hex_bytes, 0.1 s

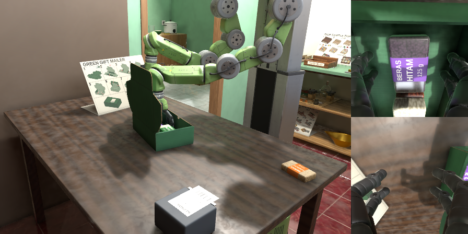R -131 405 1457, -8 100 -4, 47 0 -89, 76, tips 18 -46 146, 18 46 147, -18 46 147, -18 -46 146. L -77 527 1254, 0 100 0, 89 0 46, 125, tips 19 72 146, 18 -69 146, -18 -67 147, -18 67 147. Base. Camera 544, 1 35 94, 100 -2 0

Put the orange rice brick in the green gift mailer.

8008008008008008006478008008008008008008008008008008008008008008008008008000E3800800800800800800800800800800800800800800800
